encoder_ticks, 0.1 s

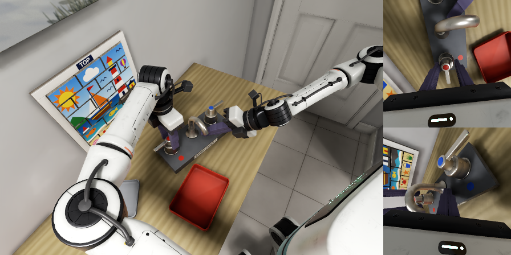R joints 84 32 -102 113 30 -43 -33, 526 40 45, 59 55 -59, -32 -52 -80, 0. L joints 103 29 -102 77 -78 87 -35, 542 171 88, 0 0 -100, -99 -14 0, 44. Torso joints 334. Base. Camera 174 281 660, 52 -28 -81, -54 -84 -6
3000,2412,886,3332,2394,1560,1667,0,3215,2381,889,2927,1159,3039,1647,44,334,0,0,2048

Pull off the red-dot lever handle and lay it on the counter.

2992,2391,868,3304,2414,1561,1657,6,3211,2375,889,2909,1160,3039,1635,44,333,0,0,2048
